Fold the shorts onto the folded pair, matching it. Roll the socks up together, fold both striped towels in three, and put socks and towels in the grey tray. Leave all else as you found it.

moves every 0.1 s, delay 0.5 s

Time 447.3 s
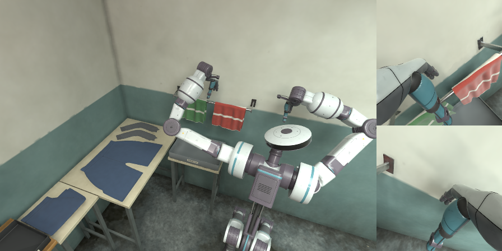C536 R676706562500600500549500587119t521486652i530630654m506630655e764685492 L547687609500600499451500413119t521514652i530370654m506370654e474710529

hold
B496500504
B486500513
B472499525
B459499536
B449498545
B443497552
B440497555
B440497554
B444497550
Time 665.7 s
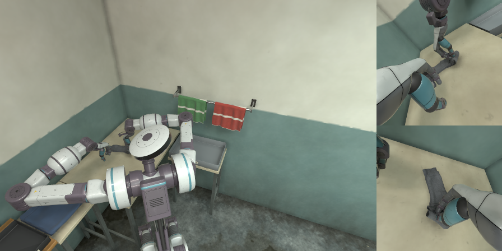C536 R377808585525593472440538570000t522558651i529577654m506572653e496738587 L340794545500600500482499402044t522474653i530410655m506409654e277746420

R488501508492493491500
R488502508493493491500
R488503507493492490500
R488506507493492490500
R487507507494492490500
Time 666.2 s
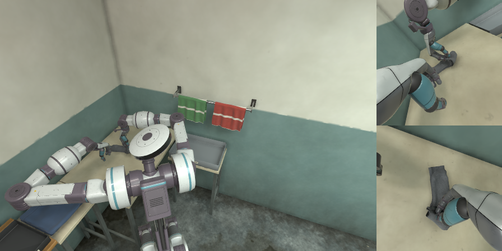C536 R371807590546579460440561552000t522558651i529577654m506572653e476740586 L340794545500600499482499402044t522474653i530410655m506409654e277745420

R487508507495492490500
R487509507495492490500
R489511506495492491500
R491511505497492492500
R493508504498494494500
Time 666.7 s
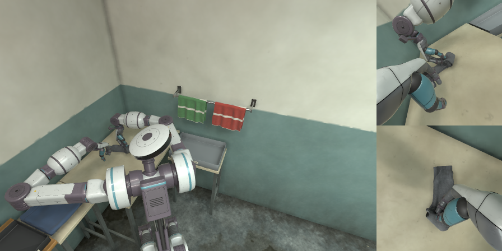C536 R366809594565563457447577534000t522558651i529577654m506572653e454744579 L340794545500600499482499402044t522474653i530410655m506409654e277745420

R495506502499496496500
hold
R499504501
hold
hold
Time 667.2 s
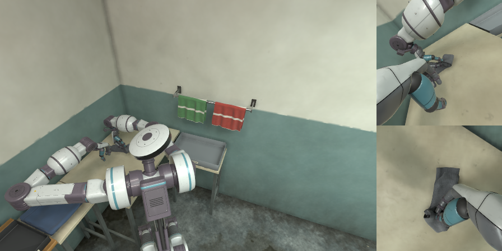C536 R361813597579549462456587521000t522558651i529576654m506571653e431750568 L340794545500600499482499402044t522474653i530410655m506409654e277745420

hold
hold
R500501501500500502500
R501498501501500504500t501507496i500492497m500503499
R502496500502500504500t500486501i500503500m500511501
R503494499502500504500t500473502i500511501m500516502
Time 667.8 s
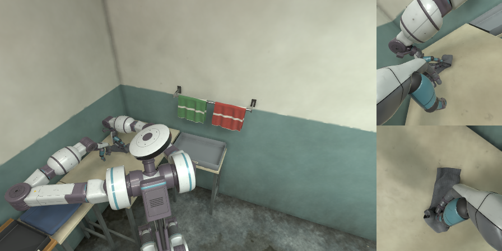C536 R360813597580548463456588520000t522558651i530576654m506570653e429751566 L340793545500600500482500402044t522474653i530410655m506409654e277745420

R502494499t500469502i500514501m500516502e510491506
R502496500t499479501i500510501m500512501
R501497499t499491500m500508500
R501497500t500499500m500506501
R501497500
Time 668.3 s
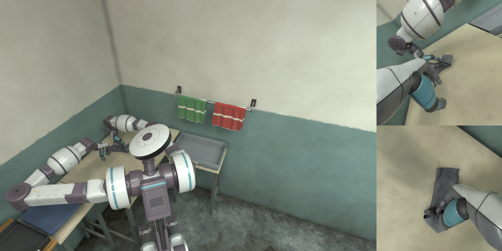C536 R361812598577553465452585522003t522553651i530576654m506577653e434749570 L340794545500600500482500402044t522474653i530410655m506409654e277745420

R501497500
Rm499500500
Rm500498500
R496498501501500502500m500496500
R493495503502500504500
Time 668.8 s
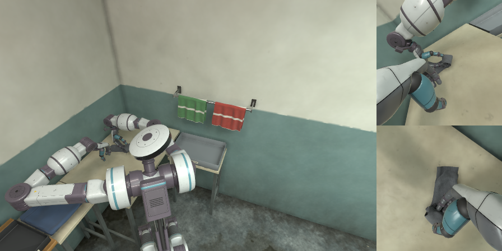C536 R362810597576555465450584523043t521528653i530589655m506592655e437746572 L340794545500600500482500402044t522474653i530410655m506409654e277746420

R491493504502500506500
R491492505503500508500
R491489505505500510500
R493487504505500512500
R496490501504500510500
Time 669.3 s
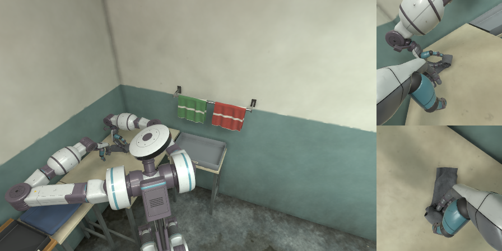C536 R360809598575556466449583523041t521528653i530589655m506590655e438745572 L340794545500600500482500402044t522474653i530410655m506409654e277746420

R500494500503501507500
R502495499503501508500
R503493499505500511500
R506492499506500514500e540492515
R508492497506500516500e545493515
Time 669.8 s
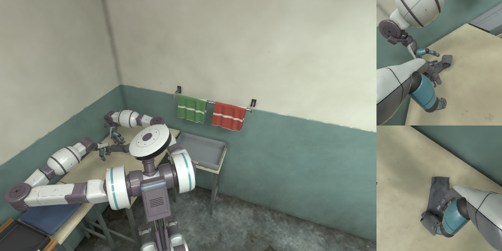C536 R355803600563572471435570530041t521528653i530589655m506589655e445741576 L340794545500600500482500402044t522474653i530410655m506409654e277746420

R511494496507501516500e549498514
R512496495507501517500e553500512
R516497493506500517500
R520497492506500516500
R521499491507501516500
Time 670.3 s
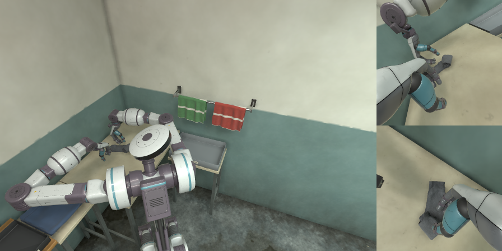C536 R357801599546586479422551536041t521528653i530589655m506589655e464737583 L340794545500600500482500402044t522474653i530410655m506409654e277746420

R521500491507501517500
R520502492506500517500
R519504492506500516500
R516506493506500514500e540516497
R512506494505500512500e532514496
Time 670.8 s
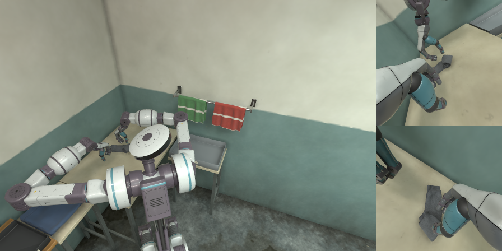C536 R364799596518598493411519541041t521528653i530589655m506589655e493738587 L340794545500600500482500402044t522474653i530410655m506409654e277746420

R509506496503500509500
R507505497502500506500
hold
hold
hold
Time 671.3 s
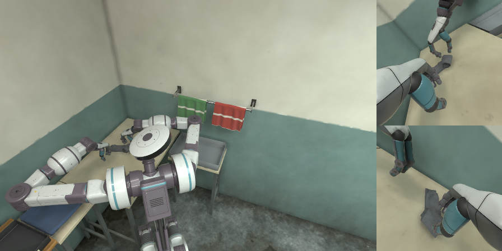C536 R372801592489599505410488542041t521528653i530589655m506589655e517747586 L340794545500600500482500402044t522474653i530410655m506409654e277746420

hold
R500501500501501501500t500501500i500498500m500498500
R501501500502503503500t500502499i500497499m500498499
R501503500502505504500t500508499i500494499m500496499
R501505500503506505500t500501500i500498500m500499500
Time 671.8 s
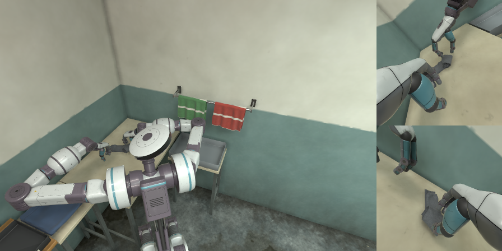C536 R374802592484598507411483541041t521528653i530589655m506589655e521750585 L340794545500600500482500402044t522474653i530410655m506409654e277745420

R500510500504508507500i500501500
R500512500505509508500
R499515501506510508500i500502500m500501500
R498515501505509508500
R497516502503507505500e497523498
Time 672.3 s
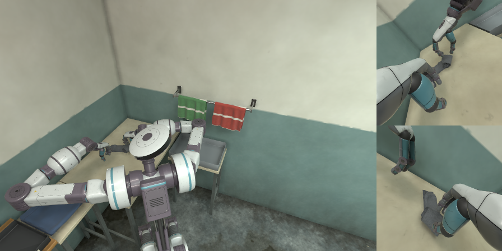C536 R374803592479597511415476546032t522533652i530584654m506585654e523754585 L340794545500600500482500402044t522474653i530410655m506409654e277745420

R496515502502504502500
R496511502
R497508503500500499500
R498507502499500499500
R499507501499500499500
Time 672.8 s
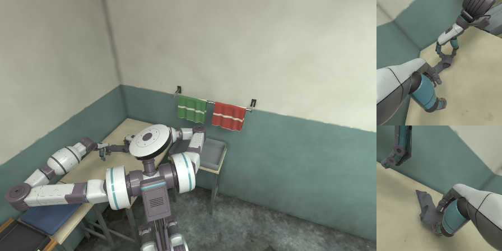C536 R373809593469593522426462556037t521530653i530587654m506587655e524768583 L340794545500600500482500402044t522474653i530410655m506409654e277745420

R499505501499500498500
R499503501
hold
R500501499499500500500
Rt500499500
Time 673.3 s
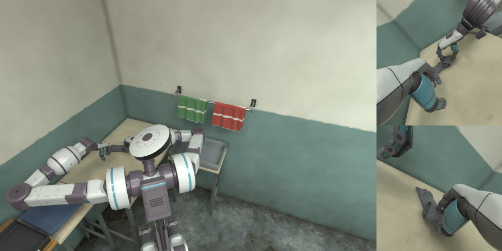C536 R371815594470593523428462558037t521530653i530587654m506587655e521772583 L340794545500600500482500402044t522474653i530410655m506409654e277746420

R500501500
hold
hold
Rt500502500i500497500m500496500
R501501500501500500500t500504500i500496500m500495500
